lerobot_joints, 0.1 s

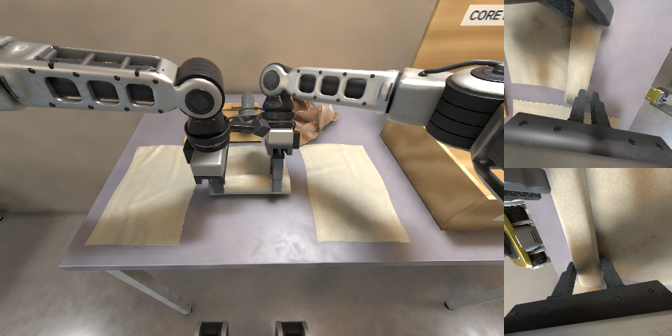R joints 85 15 -98 71 116 -98 -34, 403 -54 28, -54 0 -84, 84 -1 -54, 43. L joints 96 28 -101 111 92 -81 -8, 377 67 54, 0 0 -100, -100 1 0, 12. Torso joints 379. Base. Head 0 49. Camera 118 0 400, 66 0 -75, 0 -100 0
{"right_j1.pos": 85.1, "right_j2.pos": 14.7, "right_j3.pos": -97.9, "right_j4.pos": 70.5, "right_j5.pos": 115.6, "right_j6.pos": -98.2, "right_j7.pos": -33.8, "right_grip.pos": 39, "left_j1.pos": 96.2, "left_j2.pos": 28.4, "left_j3.pos": -100.9, "left_j4.pos": 111.4, "left_j5.pos": 92.3, "left_j6.pos": -80.6, "left_j7.pos": -8.4, "left_grip.pos": 11, "t1.pos": 379.4, "forward.pos": 0.0, "left.pos": 0.0, "turn_left.pos": 0.0, "pan.pos": -0.1, "tilt.pos": 48.7}

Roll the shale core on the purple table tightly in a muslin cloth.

{"right_j1.pos": 84.9, "right_j2.pos": 14.6, "right_j3.pos": -97.9, "right_j4.pos": 69.9, "right_j5.pos": 115.8, "right_j6.pos": -98.6, "right_j7.pos": -34.2, "right_grip.pos": 53, "left_j1.pos": 96.0, "left_j2.pos": 28.3, "left_j3.pos": -101.0, "left_j4.pos": 111.1, "left_j5.pos": 92.3, "left_j6.pos": -80.5, "left_j7.pos": -8.6, "left_grip.pos": 11, "t1.pos": 379.1, "forward.pos": 0.0, "left.pos": 0.0, "turn_left.pos": 0.0, "pan.pos": -0.1, "tilt.pos": 48.7}
